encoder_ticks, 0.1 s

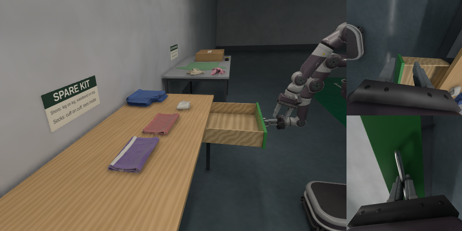R joints 0 81 64 33 0 -83 -90, 548 -185 711, 100 0 -10, -10 0 -100, 12. L joints -2 48 -8 110 1 14 -89, 541 172 907, 28 -1 -96, 96 1 28, 49. Torso joints 706. Base. Camera 820 1404 1401, 24 -89 -38, -97 -24 -5
2042,2971,2776,2423,2051,1108,1024,12,2025,2590,1953,3296,2057,2211,1041,49,706,0,0,2048

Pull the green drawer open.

2047,2966,2786,2428,2051,1098,1023,0,2024,2589,1953,3298,2056,2210,1043,49,707,-2,0,2048
